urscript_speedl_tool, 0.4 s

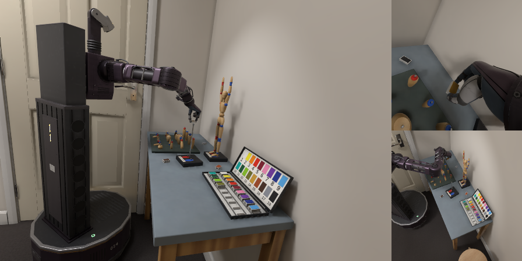R 9 199 1136, 1 100 1, 82 -1 57, 15, tips 12 20 104, 12 57 105, 6 37 54, -8 34 49, -17 33 44. Base. Camera 345, 3 22 97, 99 -12 0

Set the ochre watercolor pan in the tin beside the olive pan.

speedl(in_tool([-0.138, -0.143, -0.133, 0.01, 0.01, -0.08]), a=5)
rq_move(253)
set_thumb([0.000, 0.000, 0.000])
set_index([0.000, 0.000, 0.000])
set_middle([0.000, 0.003, -0.001])
set_ring([-0.002, 0.002, -0.003])
set_little([-0.001, 0.002, -0.002])
set_base([0.000, 0.000, 0.000])
